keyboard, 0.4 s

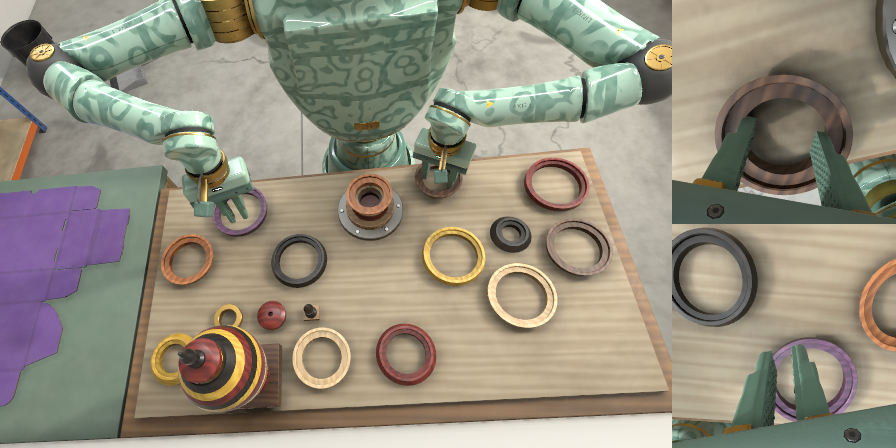R -270 685 360, 5 99 -14, -95 0 -31, 15. L 141 782 477, 1 100 -1, -89 1 45, 47. Base. Camera 1679, -10 90 43, 99 11 0

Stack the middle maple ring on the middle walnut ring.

R> d45 r1 s67 k3 e7 z18 L> a16 r54 s7 e1 z4
